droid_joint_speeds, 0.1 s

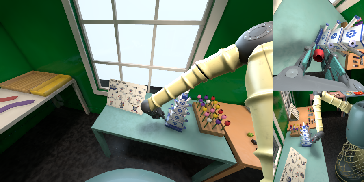R joints 122 6 43 120 -102 -72 106, 642 -30 183, 45 -42 -79, -4 -89 46, 27. Torso joints 651. Base. Camera 133 23 793, 76 21 -61, 27 -96 0

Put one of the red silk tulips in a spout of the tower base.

[-0.08, 0.01, -0.11, -0.04, -0.12, 0.07, 0.03, 0.78, 0.000, 0.000, 0.000, 0.00]
